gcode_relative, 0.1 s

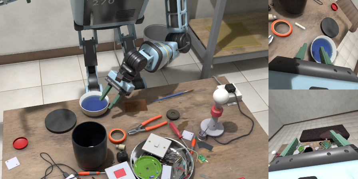R 454 -393 564, 95 14 -28, 14 -99 -2, 110. L 420 -108 72, 21 -62 -75, -82 -53 20, 43. Camera 1377 -284 1021, -71 22 -67, 26 96 3

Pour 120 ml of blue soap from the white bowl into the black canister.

T2 G91 G1 X1.2 Y-2.8 Z-6.8 A0.0 B0.0 C0.0 S32.0
